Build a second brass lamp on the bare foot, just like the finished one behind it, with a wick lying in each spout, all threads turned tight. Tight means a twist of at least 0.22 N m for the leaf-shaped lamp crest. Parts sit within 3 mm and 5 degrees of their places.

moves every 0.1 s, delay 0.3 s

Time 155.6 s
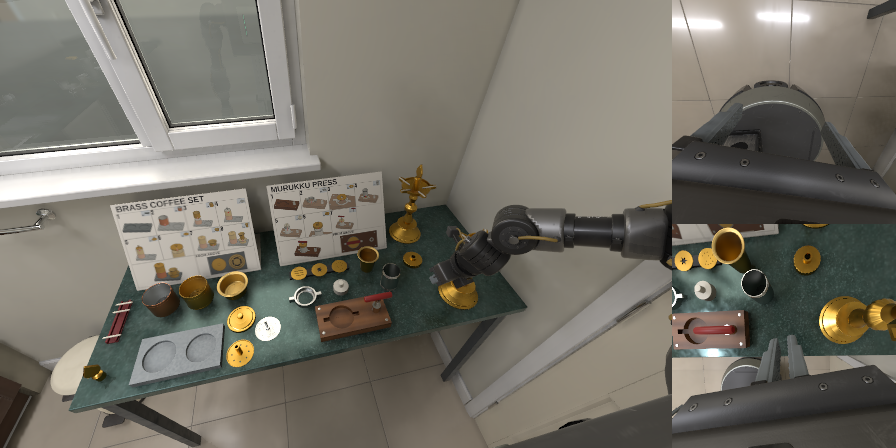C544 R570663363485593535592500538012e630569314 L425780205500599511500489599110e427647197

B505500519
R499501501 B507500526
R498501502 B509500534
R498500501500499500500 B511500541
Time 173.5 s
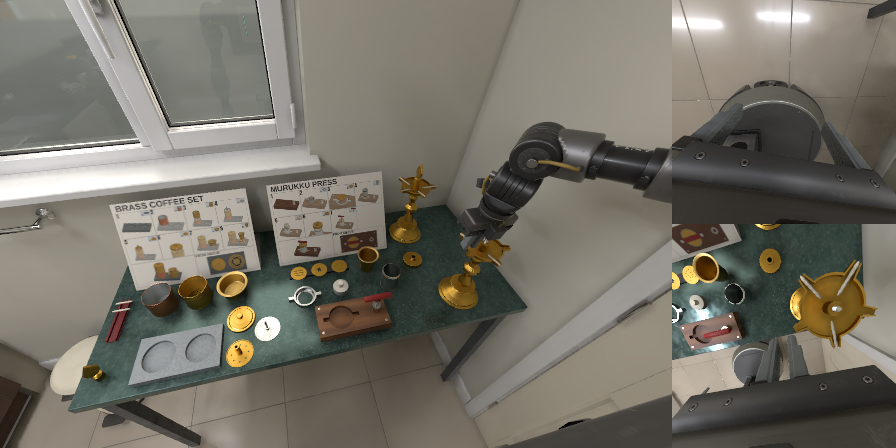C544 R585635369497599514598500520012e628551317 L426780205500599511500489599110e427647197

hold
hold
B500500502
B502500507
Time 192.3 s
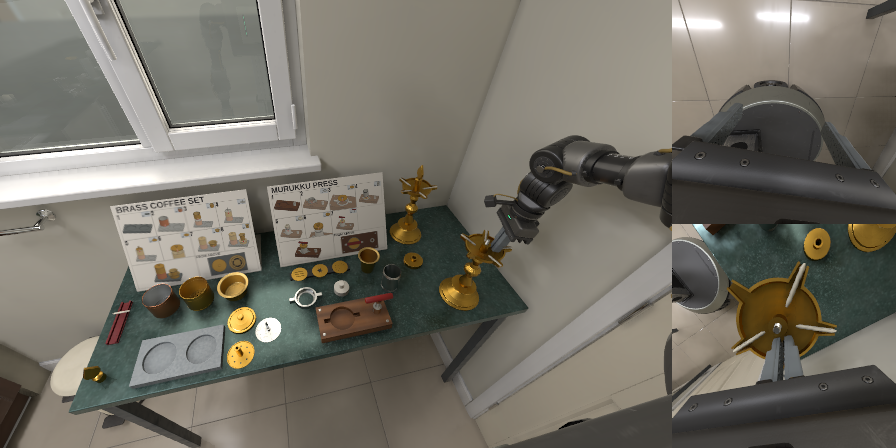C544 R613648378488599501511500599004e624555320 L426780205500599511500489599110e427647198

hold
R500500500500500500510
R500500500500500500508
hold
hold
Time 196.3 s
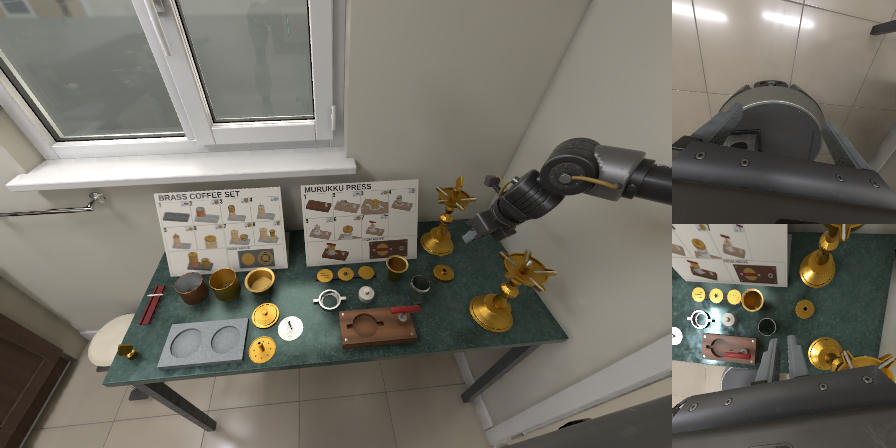C544 R588633374486593534593500538012e637554307 L425780205500599511500489599110e427647198

B519501576
R498500500 B521502579
B521502582
B522502583
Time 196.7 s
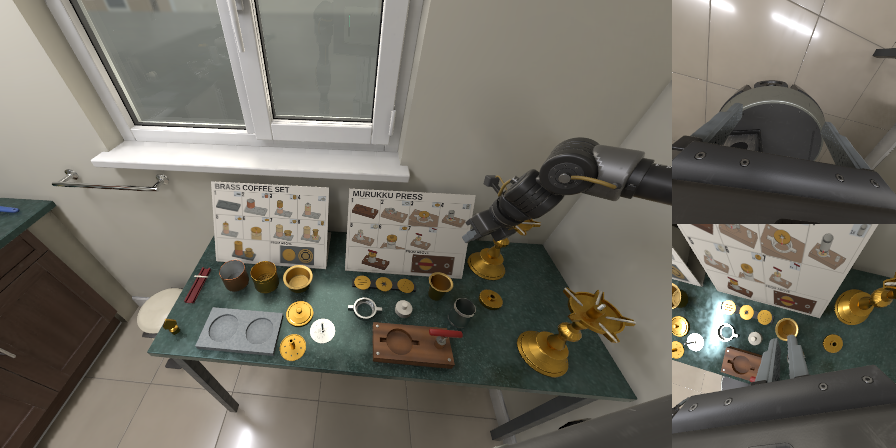C544 R588634374486593534592500538012e637553307 L425780205500599511500489599110e427647198

B522502584
B522502585
B522502587
B523502587
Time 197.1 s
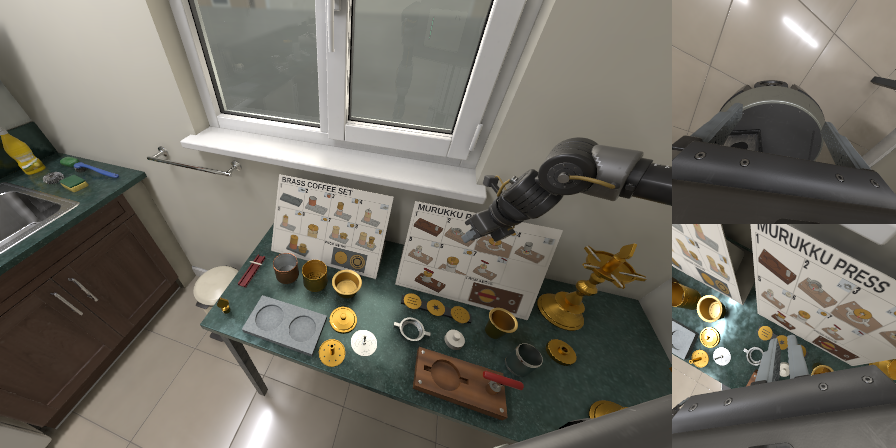C544 R587634374486593534593500538012e637554307 L426780205500599511500489599110e427647198

R499499500 B522502585
B521502582
L500500499 B521502581
B520502577
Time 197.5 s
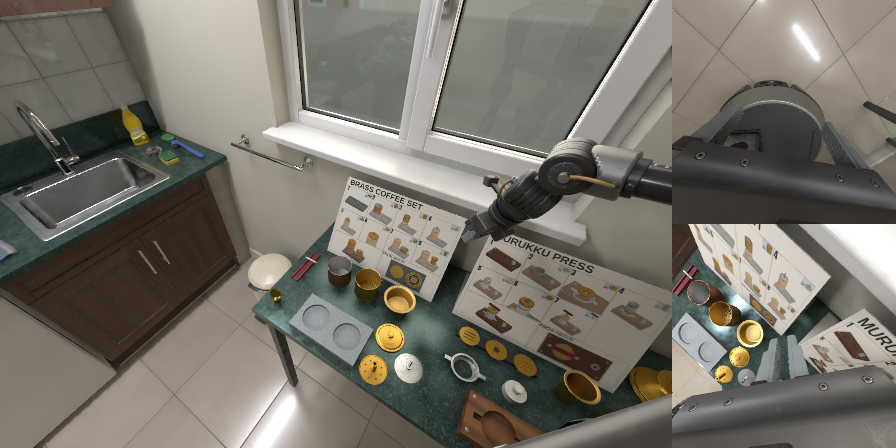C544 R587634375486593534592500538012e637554307 L425780205500599511500489599110e427647198

B519502572
B518502569
R500500499 B516501561
B514501556
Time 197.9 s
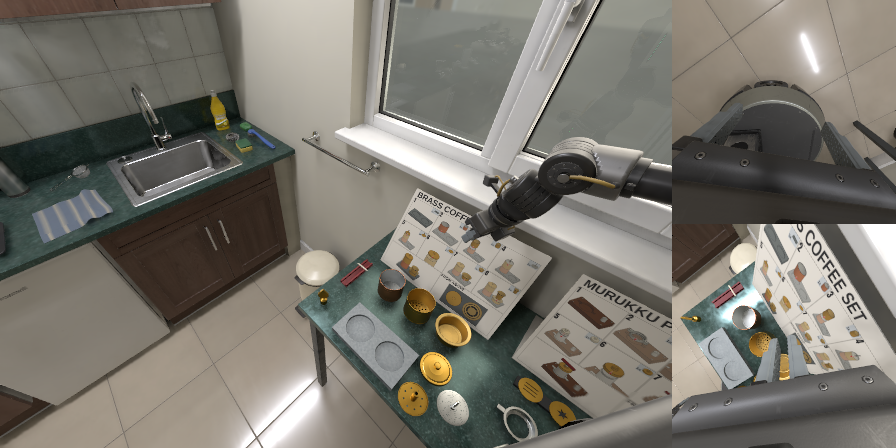C544 R587634374486593534593500538012e637553307 L426780205500599511500489599110e427647198

L500500500 B513501551
R501499498 B511501546
B509501537
B508501530
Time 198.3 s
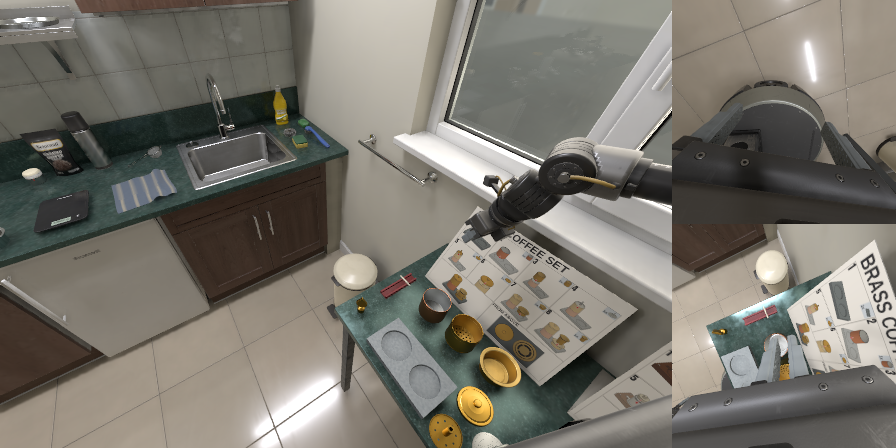C544 R588634374486593534593500538012e637553307 L426780204500599511500489599110e427647198

R501499499 L500500500 B506501523
B503501514
R502499499 L500500501 B501501507
R502499498
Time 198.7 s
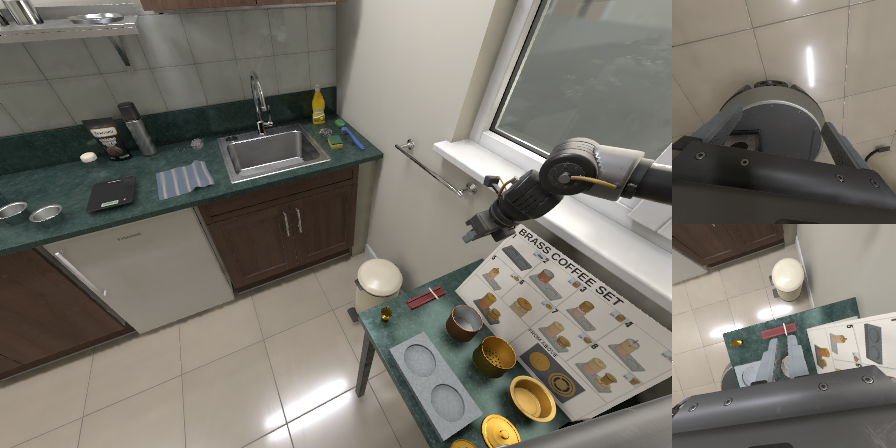C544 R588634374486593534593500538012e637553308 L426780205500599511500489599110e427647198

hold
hold
hold
hold
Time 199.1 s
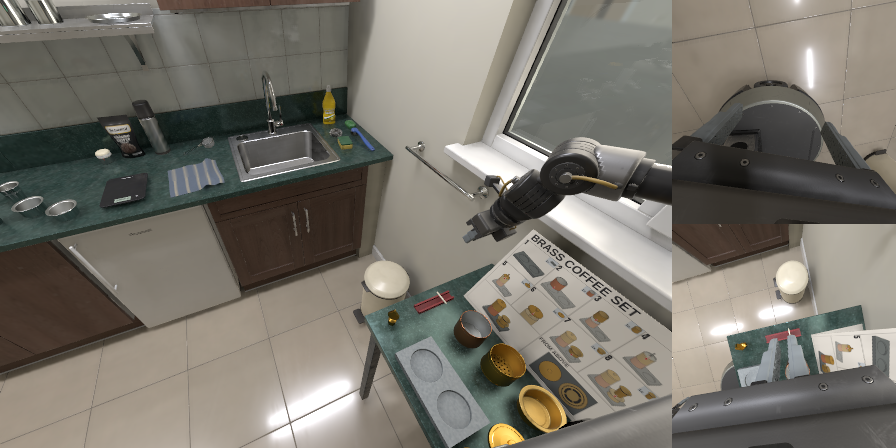C544 R588633374486593534593500538012e637553307 L426780205500599511500489599110e427647198

hold
hold
R500513499500500500504 B500500500
R500528499
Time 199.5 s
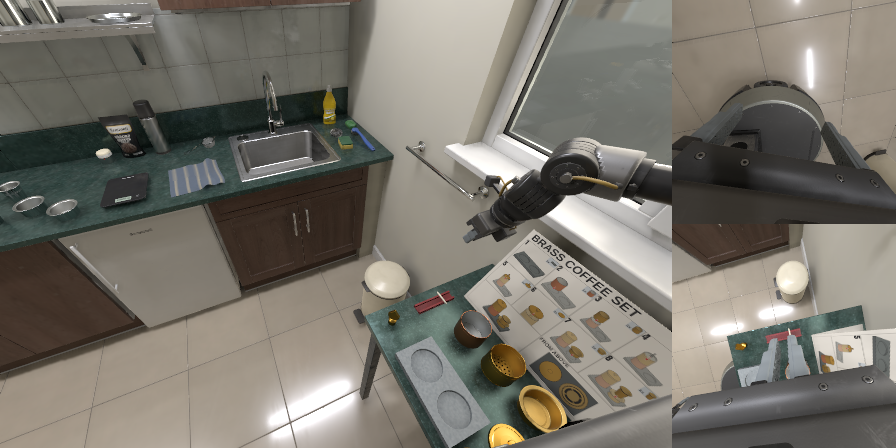C544 R588633374486593534593500538012e637554306 L426780205500599511500489599110e427647198

R500544498
R500553499
R500559498
R500560497
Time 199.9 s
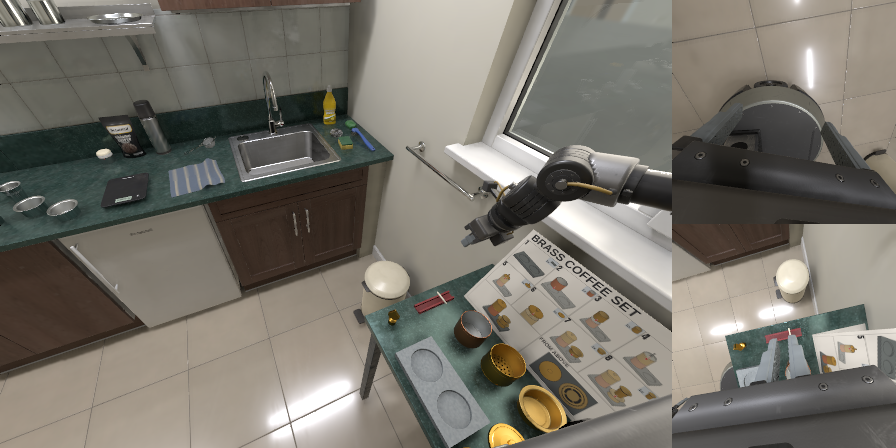C544 R588639374486593534593500538016e637556307 L426780205500599511500489599110e427648199

R500558497e490526507
R500557497501499500500e487526509
R500552498e487525508
R500545498e488523506
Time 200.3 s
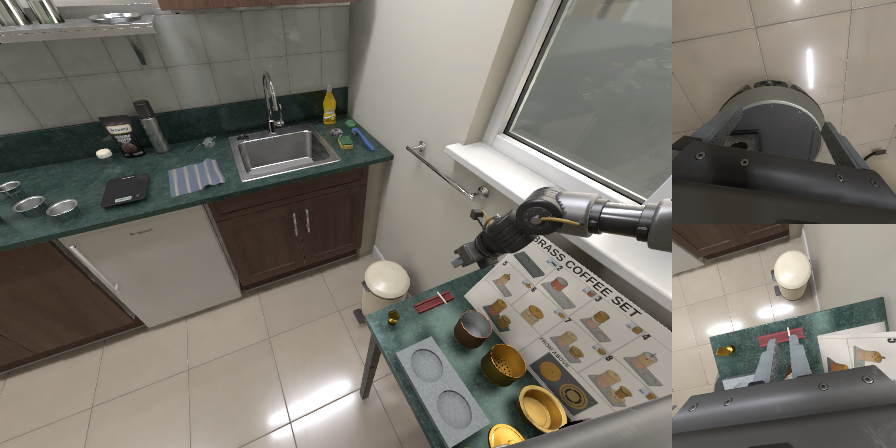C544 R588661373486593534593500538016e634566310 L425780205500599511500489599110e427647198

R500536498
R500527499
R500519499
R500512499
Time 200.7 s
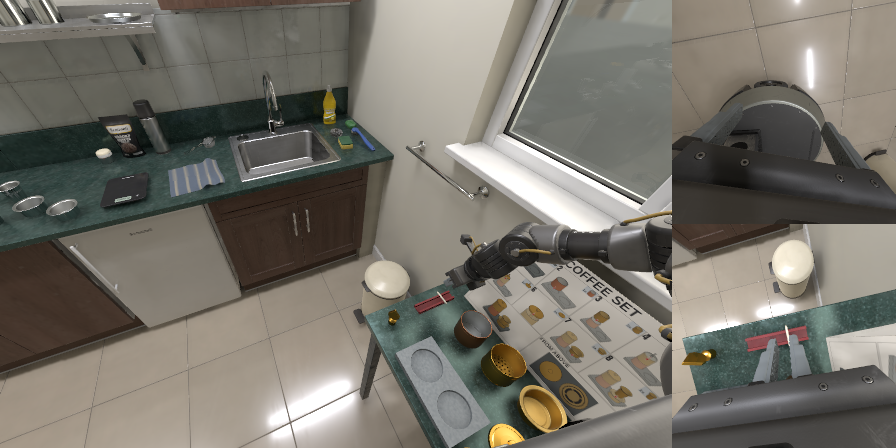C544 R588683372486593534592500539016e628576314 L426780205500599511500489599110e427647198

hold
R499502499
R500500500
hold
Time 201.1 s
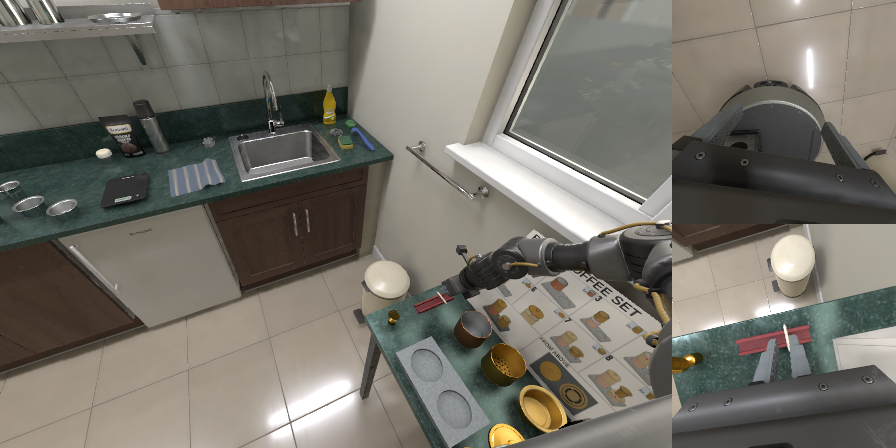C544 R588692372486593534592500539016e625581315 L426780205500599511500489599110e427647198

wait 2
R497509508
R495518515500500501500
R495523515
R498522510
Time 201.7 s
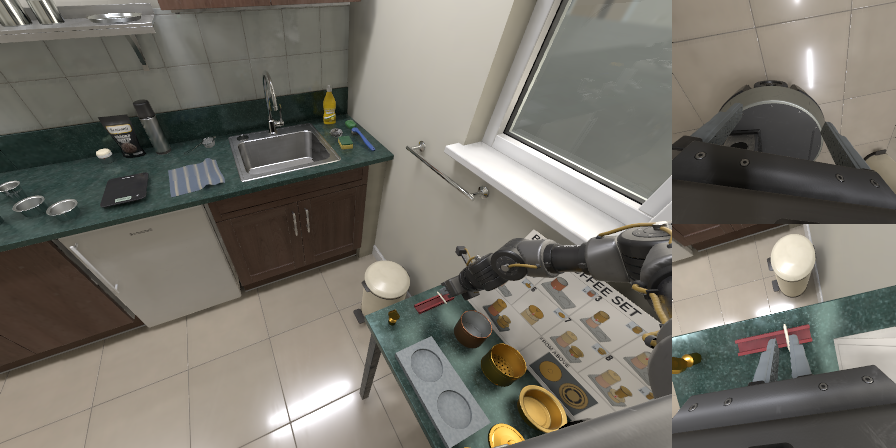C544 R588692372486593534592500539016e625582315 L426780205500599511500489599110e427647198

R499516505
R500510501
R500505500
R499504500
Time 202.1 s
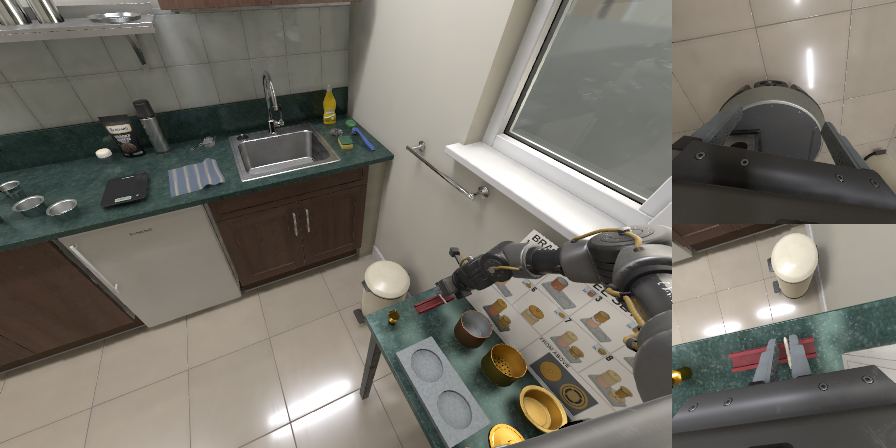C544 R587700377485593534592501539016e619588318 L426780205500599511500489599110e427647197

hold
R500501500
hold
hold
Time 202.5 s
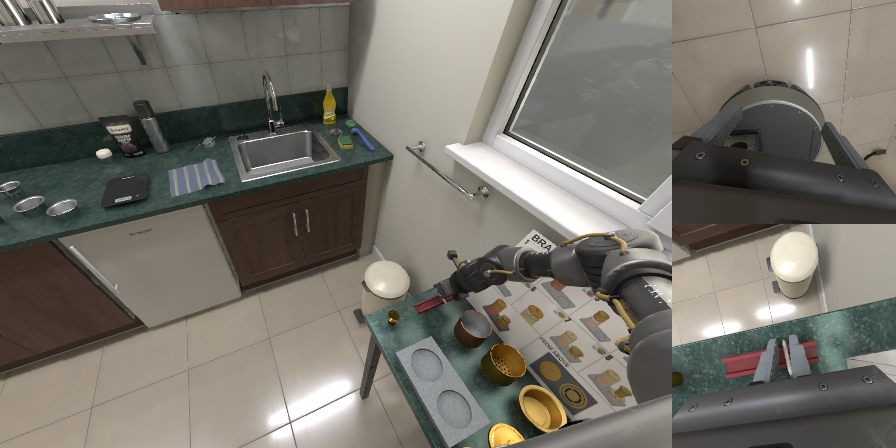C544 R586703378485593534592501539016e616591319 L426780205500599511500489599110e427647198

hold
R500501500500500500484
hold
hold
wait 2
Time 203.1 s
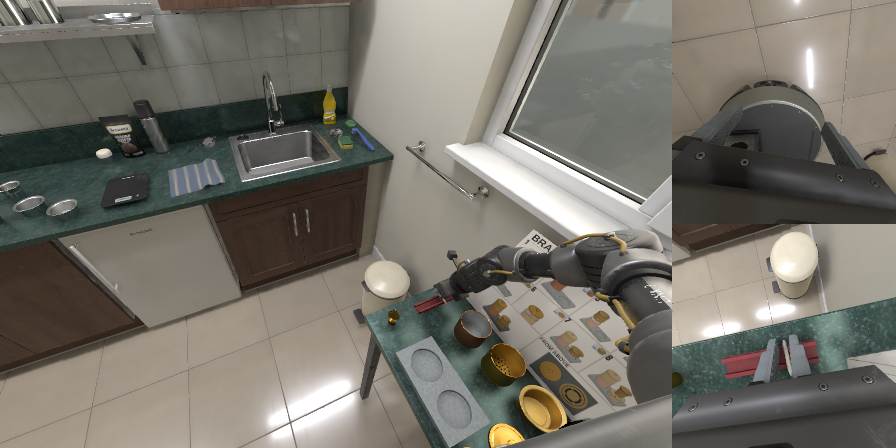C544 R587703378485593535592500539011e616591319 L426780205500599511500489599110e427647198

hold
R501495498
R502483494
R505470491501502500500
R509461486501506500500
R510457489500512500500
